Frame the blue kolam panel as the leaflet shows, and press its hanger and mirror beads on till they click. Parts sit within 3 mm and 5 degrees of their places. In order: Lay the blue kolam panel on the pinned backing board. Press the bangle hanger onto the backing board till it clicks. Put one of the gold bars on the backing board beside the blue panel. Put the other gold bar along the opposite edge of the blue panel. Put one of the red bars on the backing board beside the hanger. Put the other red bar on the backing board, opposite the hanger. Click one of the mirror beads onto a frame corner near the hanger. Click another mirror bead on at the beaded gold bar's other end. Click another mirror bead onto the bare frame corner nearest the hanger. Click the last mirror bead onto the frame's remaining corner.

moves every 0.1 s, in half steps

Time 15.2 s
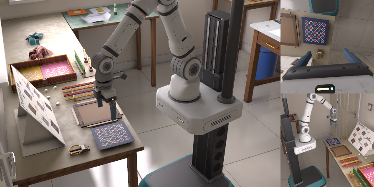C530 R462695557500600499555500416110e521579600

hold
hold
Re496494497
R500502500e491488493
Re487482490
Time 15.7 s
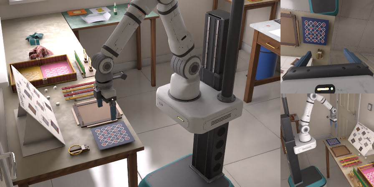C530 R462695557499600499555500416110e520578599

Re484478488
Re482474486
Re480472486
Re478472485
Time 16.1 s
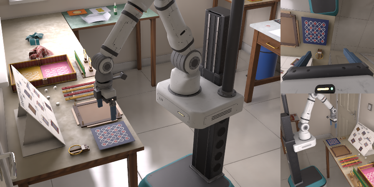C530 R462695557500600499555500416110e516573596

Re478472485
Re478474485
Re480476486
Re482478488
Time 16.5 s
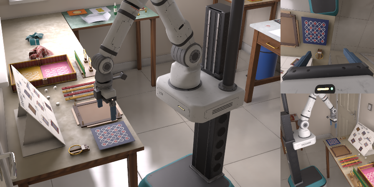C530 R462695557500600499555500416110e512567593

R502498500e487482490
Re491486493
hold
hold
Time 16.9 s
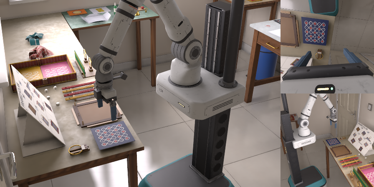C530 R462695557500600499555500416110e509564591

hold
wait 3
B500500503
B500500508
B499500517
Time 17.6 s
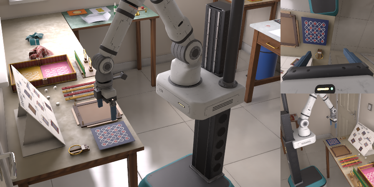C530 R462695557499600499555500416110e509565591

B499500528
B499501538
B499501547
R500500498 B498501557
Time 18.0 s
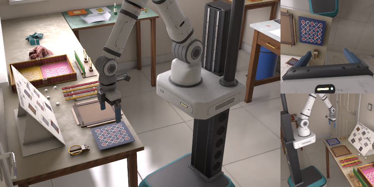C530 R467695551500600499560500420110e512565589

R502498500 B498502566
B498503574
B497503582
R502500500 B498504590
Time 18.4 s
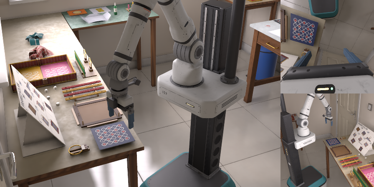C530 R480694539500600499571500430110e519565583

B498506595
B497506603
R500498500500498500500 B498508610
B498510613
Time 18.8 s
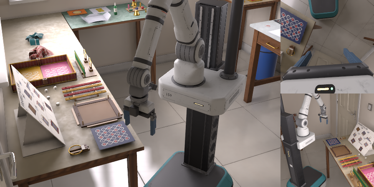C530 R500694526500600499584500446110e530565577

B499511615
B499512618
B501516618
R504502497 B502518612
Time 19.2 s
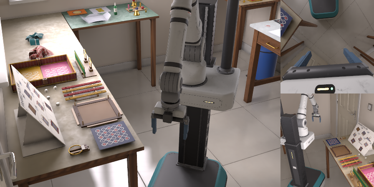C530 R530694515500600499596500471110e545564571

B499514609
B498516611
B501522600
B499521594
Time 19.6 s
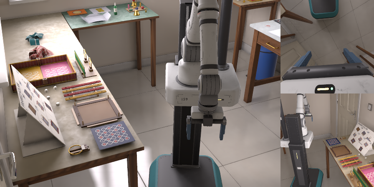C530 R563694509500600499600500497110e561564569

B496519595
B498524587
R505504494 B498527578
B494524579
